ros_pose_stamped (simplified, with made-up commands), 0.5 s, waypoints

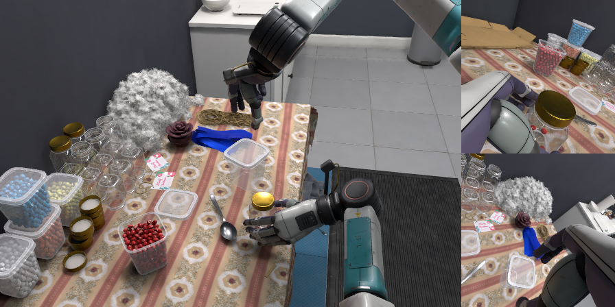R 481 -259 280, -3 -1 -100, 61 -79 -1, 61, tips 15 10 122, 24 86 123, 7 85 123, -9 32 78, -18 32 70. L 439 -206 46, 70 -48 -52, -57 -82 -2, 78, tips 15 -1 122, 21 -94 122, 4 -95 123, -12 -95 119, -28 -94 102. Camera 347 429 730, 19 -76 -62, -98 -20 -5
right_pose: {position: {x: 0.4813, y: -0.2588, z: 0.2801}, orientation: {x: -0.947, y: -0.321, z: 0.015, w: 0.002}}
right_gripper: {position: 0.0609}
right_thumb: {thumb_x: 0.0154, thumb_y: 0.0096, thumb_z: 0.1223}
right_index: {index_x: 0.0238, index_y: 0.0856, index_z: 0.1231}
right_middle: {middle_x: 0.0066, middle_y: 0.0854, middle_z: 0.1227}
right_ring: {ring_x: -0.0091, ring_y: 0.0317, ring_z: 0.0783}
right_little: {little_x: -0.0181, little_y: 0.0321, little_z: 0.0697}
left_pose: {position: {x: 0.4387, y: -0.2056, z: 0.0464}, orientation: {x: 0.830, y: -0.266, z: 0.469, w: 0.141}}
left_gripper: {position: 0.0783}
left_thumb: {thumb_x: 0.0149, thumb_y: -0.0012, thumb_z: 0.1217}
left_index: {index_x: 0.0211, index_y: -0.0941, index_z: 0.1218}
left_middle: {middle_x: 0.0040, middle_y: -0.0948, middle_z: 0.1231}
left_ring: {ring_x: -0.0122, ring_y: -0.0947, ring_z: 0.1194}
left_little: {little_x: -0.0281, little_y: -0.0938, little_z: 0.1024}

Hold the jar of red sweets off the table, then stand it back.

right_pose: {position: {x: 0.4812, y: -0.2588, z: 0.2801}, orientation: {x: -0.947, y: -0.322, z: 0.015, w: 0.002}}
right_thumb: {thumb_x: 0.0156, thumb_y: 0.0096, thumb_z: 0.1223}
right_index: {index_x: 0.0238, index_y: 0.0864, index_z: 0.1230}
right_middle: {middle_x: 0.0065, middle_y: 0.0860, middle_z: 0.1227}
right_ring: {ring_x: -0.0091, ring_y: 0.0315, ring_z: 0.0775}
right_little: {little_x: -0.0178, little_y: 0.0324, little_z: 0.0706}
left_pose: {position: {x: 0.4099, y: -0.1864, z: 0.0611}, orientation: {x: 0.828, y: -0.266, z: 0.474, w: 0.141}}
left_gripper: {position: 0.0784}
left_thumb: {thumb_x: 0.0149, thumb_y: -0.0017, thumb_z: 0.1221}
left_index: {index_x: 0.0212, index_y: -0.0944, index_z: 0.1220}
left_middle: {middle_x: 0.0040, middle_y: -0.0944, middle_z: 0.1231}
left_ring: {ring_x: -0.0121, ring_y: -0.0949, ring_z: 0.1193}
left_little: {little_x: -0.0281, little_y: -0.0932, little_z: 0.1027}
